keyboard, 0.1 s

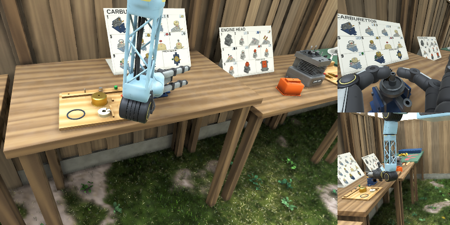R -16 389 838, 17 0 99, 99 0 -17, 12, tips 0 -19 158, 30 122 160, 0 16 160, -30 121 160. Camera 503, 5 58 82, 100 -9 0

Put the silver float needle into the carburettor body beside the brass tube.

> ring 0 -2 2
